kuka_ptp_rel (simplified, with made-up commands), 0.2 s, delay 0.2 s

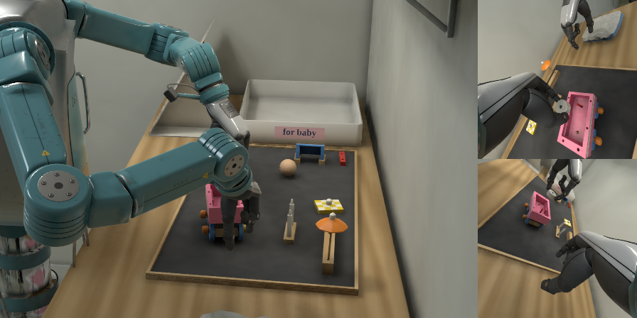R joints 26 61 -26 112 79 -63 -26, 434 -279 132, 0 0 -100, 57 82 0, 39, tips 15 9 124, 15 84 126, 6 44 74. L joints 75 19 -81 106 51 -72 41, 440 -34 167, -6 6 -100, -70 70 9, 15, tips 15 -27 124, 15 -70 125, 6 -45 66. Torso joints 328. Base. Camera 251 -1559 791, 13 92 -37, 99 -13 1

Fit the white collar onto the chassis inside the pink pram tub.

R: PTP_REL {A1 -0.07, A2 0.05, A3 0.05, A4 -0.07, A5 0.11, A6 0.06, A7 -0.13}
R: GRIP(39.6)
L: PTP_REL {A1 -0.92, A2 -1.34, A3 -0.82, A4 -1.85, A5 -0.86, A6 1.00, A7 -0.64}
L: GRIP(0.0)
